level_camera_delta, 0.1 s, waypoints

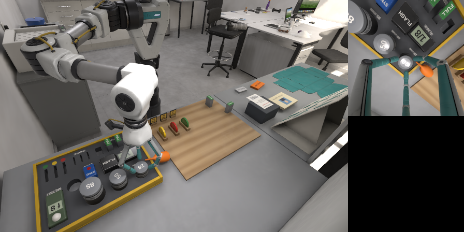R -88 521 342, -1 100 1, 68 0 74, 49, tips 0 -31 199, 27 15 200, -26 16 199. Base. Camera 598, 3 65 76, 100 -5 0

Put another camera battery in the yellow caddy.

R601469598500474500498t500503500i497498500m501499500 B500499500
